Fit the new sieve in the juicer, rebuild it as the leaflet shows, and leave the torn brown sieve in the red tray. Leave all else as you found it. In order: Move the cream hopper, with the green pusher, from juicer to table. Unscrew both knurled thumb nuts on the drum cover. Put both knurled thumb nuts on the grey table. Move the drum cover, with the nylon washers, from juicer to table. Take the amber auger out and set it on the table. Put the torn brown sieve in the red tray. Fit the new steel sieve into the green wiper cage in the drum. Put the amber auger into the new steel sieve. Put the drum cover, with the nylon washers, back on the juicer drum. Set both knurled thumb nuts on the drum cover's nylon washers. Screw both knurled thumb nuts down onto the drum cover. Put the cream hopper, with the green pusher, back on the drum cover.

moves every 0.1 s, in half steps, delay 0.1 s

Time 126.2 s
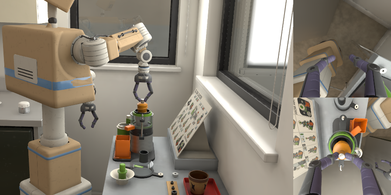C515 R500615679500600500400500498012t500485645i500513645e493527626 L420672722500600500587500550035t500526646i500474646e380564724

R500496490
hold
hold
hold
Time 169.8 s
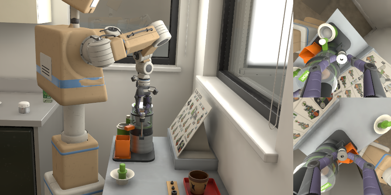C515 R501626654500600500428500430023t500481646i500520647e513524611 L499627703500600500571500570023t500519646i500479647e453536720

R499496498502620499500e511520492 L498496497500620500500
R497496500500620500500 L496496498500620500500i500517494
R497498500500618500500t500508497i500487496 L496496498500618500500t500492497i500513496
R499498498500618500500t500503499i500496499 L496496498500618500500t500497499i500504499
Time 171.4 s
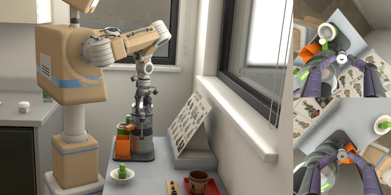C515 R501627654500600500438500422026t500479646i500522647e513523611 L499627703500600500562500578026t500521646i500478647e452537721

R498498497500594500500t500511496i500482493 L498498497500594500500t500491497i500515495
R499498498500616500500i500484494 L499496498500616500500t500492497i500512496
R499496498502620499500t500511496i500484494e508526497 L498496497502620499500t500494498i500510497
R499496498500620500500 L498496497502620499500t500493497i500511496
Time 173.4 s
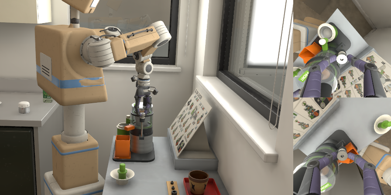C515 R501627654500600500429500430025t500480646i500521646e513524611 L499627703500600500571500570024t500520646i500479646e453536720

R499496498502620499500t500511496i500484494 L498496497500620500500t500495498i500509497
R499498498500620500500 L498496497500620500500t500494498i500511497
R499498498500620500500t500508497i500488496e510522493 L496496498500620500500t500495498i500508497
R499496498500620500500t500502499i500496499 L496496498500620500500t500498499i500502499
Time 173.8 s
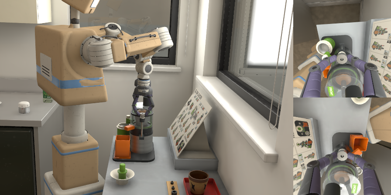C515 R501627654500600500401500511023t500480645i500520646e516530610 L500627703500600500599500489024t500520646i500480646e453531718

R499496498500604500500t500499500i500501500 L496496498500604500500t500501500i500498500e503494493
R499498498500520500500t500496500i500503500 L496496498500518500500t500502500i500496500
R499498498500432500500t500496500i500503500 L496498501500432500500t500503500i500495500
R497498500500388500500 L496498501500388500500
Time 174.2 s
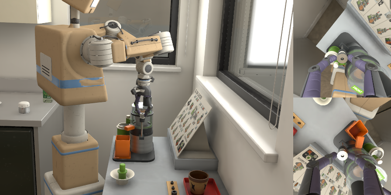C515 R501627654500600500424500565027t500478645i500523647e517533609 L500627703500600500577500436028t500522646i500478646e453529717

R497496500500382500500 L496498498500382500500t500502500i500498500
R497496500502378499500t500499500i500501500e487470509 L496498498500380500500
R498498497502378499500t500504501i500495500 L497498500500380500500t500495500i500505500e500520497
R498498497500382500500t500504501i500495500 L497498500500380500500i500510500
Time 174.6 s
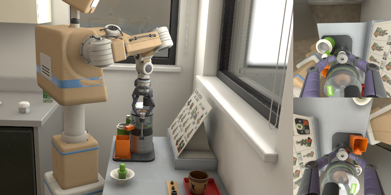C515 R501627654500600500401500483032t500475645i500524647e515528610 L499627703500600500599500516034t500525646i500475646e453535720

R498496497500390500500t500504500i500495500 L498498497500388500500t500495500i500506500e502510496
R499496498500430500500t500503500i500501500 L498498497500430500500t500495500i500499500
R499498498500484500500t500505498i500494498 L499496498500484500500t500496498i500505498
R499498498500546500500t500509497i500488496 L497496500500544500500t500492497i500512496
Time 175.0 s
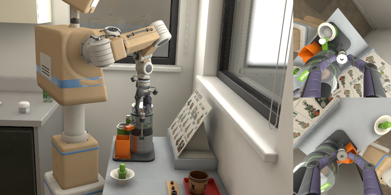C515 R501627654500600500438500421026t500479646i500521647e513523611 L499627703500600500562500578026t500521647i500478647e453536720

R498498497500594500500t500511496i500482494 L496496498500594500500t500490496i500518494
R498498497500616500500 L496496498502618499500
R499496498500620500500t500511496e511524492 L496496498502622499500t500489496i500517494
R497496500500618500500 L497496500500618500500
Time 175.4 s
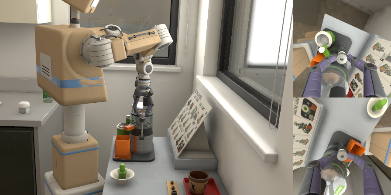C515 R501627654500600500406500467023t500480646i500520646e515527610 L500627703500600500595500533023t500519646i500480646e453533719

R497496500500620500500t500508497i500487496 L497496500500620500500t500492497i500512496
R499498498500620500500t500503499i500496499 L496496498500618500500t500497499i500504499
R499498498499606498500t500499500i500501500e504518499 L494496499500604500500t500501500i500499500e503492490
R499496498499522498500t500496500i500503500 L496496501500522500500t500503500i500496500
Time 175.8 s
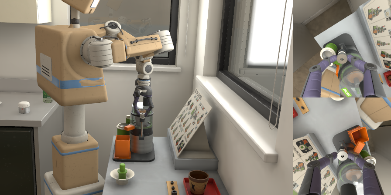C515 R501627654499600500415499552024t500480646i500521647e517533609 L500627703500600500585500448023t500520646i500480646e453528717

R498498501500432500500t500495500i500504500 L497498500500432500500t500504500i500495500
R497498500500388500500 L497498500500388500500
R498496497500382500500i500501500 L497498500500382500500i500498500
R496496498500378500500t500499500e489472508 L496496498500378500500t500501500
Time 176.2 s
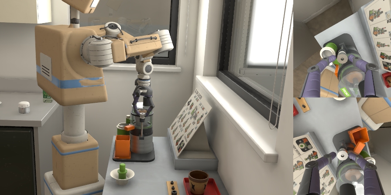C515 R501627654500600500404500529033t500476646i500525647e517531609 L500627703500600500596500471032t500525646i500476647e453531718

R497498500500380500500t500504500i500494500 L496498498500380500500t500495500i500505500
R499498498500380500500 L496498498500382500500e503518498
R498496497500390500500t500504500i500494500 L497498500501390502500t500495500i500505500e505506494
R499496498502430499500t500505500i500499499 L499498498501430502500t500500499i500502500
